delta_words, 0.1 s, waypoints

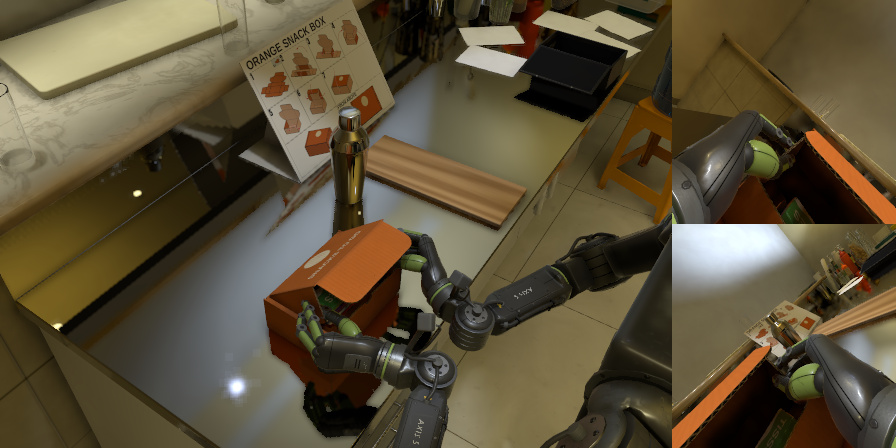R 72 800 822, -92 5 38, 36 -20 91, 0, tips 20 42 123, 25 58 126, 2 51 125, -10 43 56, -22 42 51. L -48 798 667, -53 5 84, 83 20 51, 0, tips 16 -37 124, 25 -54 127, 6 -51 125, -10 -43 56, -22 -42 51. Base. Camera 911, -1 67 74, 100 1 0

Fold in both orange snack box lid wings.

R left 2 down 5 near 2 ccw 1 tipright 1t499518492i497487495m504491496r500499500l500500500 L down 5 tipnear 1 tipright 1 open 1t502480492i495515494m499509495r500500500l501501501 B500500500
